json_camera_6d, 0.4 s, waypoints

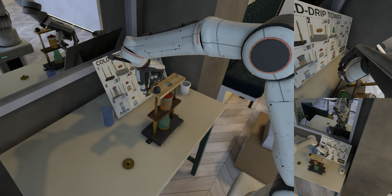R -3 -46 898, 2 78 63, 40 -58 71, 18, tips 21 47 176, 33 86 178, 9 86 178, -14 61 80, -31 59 72. Base. Camera 689, 2 -77 -64
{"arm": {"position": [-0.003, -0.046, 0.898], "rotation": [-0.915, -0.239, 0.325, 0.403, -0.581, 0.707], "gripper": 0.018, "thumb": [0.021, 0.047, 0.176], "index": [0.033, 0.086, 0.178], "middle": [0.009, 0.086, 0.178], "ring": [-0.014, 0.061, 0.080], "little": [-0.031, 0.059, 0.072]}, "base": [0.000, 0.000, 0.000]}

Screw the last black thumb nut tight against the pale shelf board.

{"arm": {"position": [0.009, -0.097, 0.850], "rotation": [-1.000, 0.027, -0.007, -0.023, -0.636, 0.771], "gripper": 0.003, "thumb": [0.022, 0.055, 0.174], "index": [0.032, 0.081, 0.176], "middle": [0.009, 0.082, 0.176], "ring": [-0.015, 0.061, 0.080], "little": [-0.030, 0.059, 0.073]}, "base": [0.000, 0.000, 0.000]}
